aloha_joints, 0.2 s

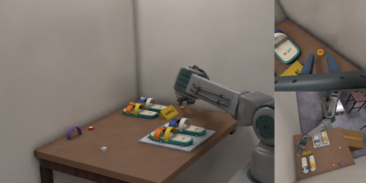R joints 19 83 -66 58 111 34 126, 666 -592 43, 55 -55 -63, -70 -71 0, 31. Torso joints 486. Base. Camera -275 1163 665, 54 -79 -27, -83 -55 -5
[0.333, 1.445, -1.152, 1.007, 1.945, 0.585, 2.195, 0.28, 0.486, 0.000, 0.000, 0.000]

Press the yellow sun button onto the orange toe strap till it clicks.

[0.332, 1.445, -1.151, 1.011, 1.951, 0.584, 2.188, 0.28, 0.486, 0.000, 0.000, 0.000]
